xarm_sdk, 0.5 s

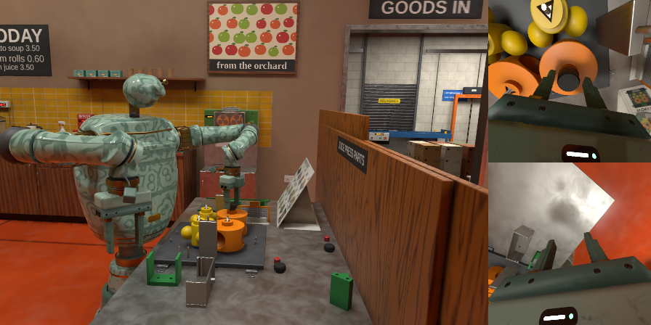R 520 -404 1100, 0 -1 -100, -25 -97 1, 54. L 355 220 1016, -1 0 -100, -2 100 0, 53. Base. Camera 1160 -867 1418, -56 81 -17, 82 57 2
right.set_servo_cartesian([520.4, -404.5, 1100.1, 179.4, -0.1, -14.7])
right.set_gripper_position(419)
left.set_servo_cartesian([354.8, 219.9, 1015.9, 179.7, -0.3, -179.1])
left.set_gripper_position(409)
base.move(0.0, 0.0, 0.0)

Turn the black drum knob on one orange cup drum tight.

right.set_servo_cartesian([520.7, -404.6, 1099.8, 179.4, 0.0, -14.7])
left.set_servo_cartesian([355.8, 219.5, 1016.1, 179.8, 0.0, -117.0])
